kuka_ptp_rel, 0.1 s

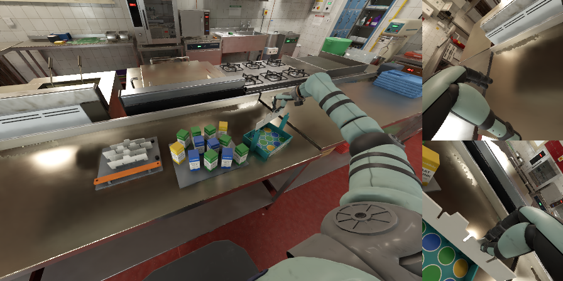R joints 38 74 -14 62 110 -74 -10, 546 -567 186, 9 -3 -100, 96 26 8, 0, tips 13 34 104, 17 44 106, 3 45 105. L joints 130 113 -112 110 -133 95 -148, 420 503 335, 0 0 -100, -77 -64 0, 81, tips 13 10 103, 18 -89 104, 3 -90 105. Torso joints 296. Base. Head -22 41. Camera 109 -31 567, 65 -28 -71, -37 -93 3

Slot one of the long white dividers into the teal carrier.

R: PTP_REL {A1 -0.56, A2 -0.39, A3 0.08, A4 -0.01, A5 -0.35, A6 0.69, A7 -0.47}
